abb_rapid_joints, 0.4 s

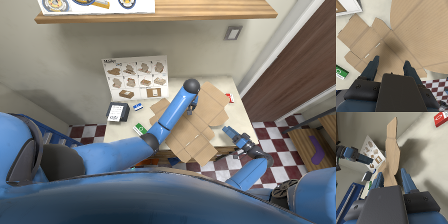R joints 49 -8 94 78 -90 -53, 443 -288 109, 73 65 -21, 40 -65 -64, 50. L joints -32 25 90 -5 -107 24, 538 -37 150, 16 -2 -99, -10 -100 0, 70. Torso joints 744. Base. Head 8 60. Camera 103 22 825, 49 6 -87, 14 -99 1
T_ROB_R: MoveAbsJ [49.0,-8.2,93.6,78.4,-90.0,-53.4], vmax, fine, tool0;
T_ROB_R: g_MoveTo 50.0;
T_ROB_L: MoveAbsJ [-31.7,25.4,90.2,-4.6,-107.4,24.4], vmax, fine, tool0;
T_ROB_L: g_MoveTo 70.0;
Set_torso [744.3];
Set_base [0.0,0.0,0.0];
Set_head [7.9,60.0];

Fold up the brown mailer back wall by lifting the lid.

T_ROB_R: MoveAbsJ [42.3,-9.6,84.1,93.5,-74.4,-52.3], vmax, fine, tool0;
T_ROB_L: MoveAbsJ [-31.7,25.5,90.0,-4.6,-107.3,24.4], vmax, fine, tool0;
Set_base [0.0,0.1,0.0];
Set_head [7.8,60.1];
